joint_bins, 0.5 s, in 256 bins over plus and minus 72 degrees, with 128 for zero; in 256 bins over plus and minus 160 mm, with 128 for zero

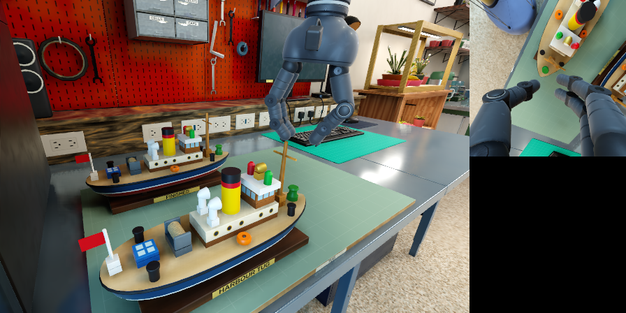R joints 118 48 -111 130 -76 12 138, 597 -220 1070, 4 5 -100, 83 55 6, 28, tips 0 -26 176, 15 25 178, -15 24 178. Torso joints 717. Camera 300 76 1174, 82 -44 -36, -47 -88 3

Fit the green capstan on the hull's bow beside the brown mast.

142 111 118 120 137 141 92 47 128 128 128 128 128 128 128 128 128 128
